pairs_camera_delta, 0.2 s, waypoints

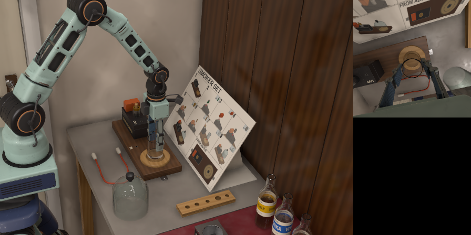R -75 82 1919, -3 83 56, 41 52 -75, 59. Base. Camera 1261, 3 -83 -56

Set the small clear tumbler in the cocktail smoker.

position x=+0 y=-1 z=+0 rotation rx=+0.4 ry=+0.3 rz=-0.1 grip=-3 | base forward=-1 left=+0 turn_left=+0.0
